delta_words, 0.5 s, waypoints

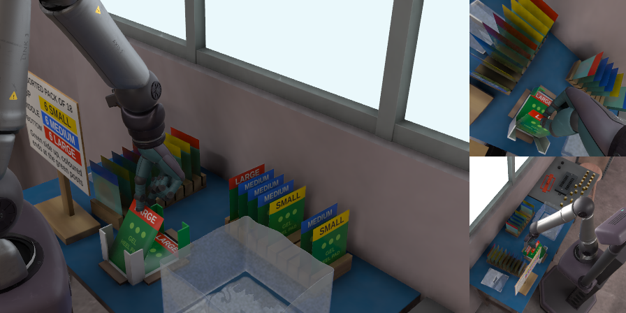R -168 596 902, -35 87 -35, 68 49 54, 0, tips 16 40 124, 17 54 126, 7 44 65, -10 43 57, -22 42 52. Base. Camera 707, 0 48 88, 100 -1 0

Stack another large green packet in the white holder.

R right 6 down 18 away 8 ccw 3 tipright 3t500495500i500505500m500500500r500500500l500500500 B500500500
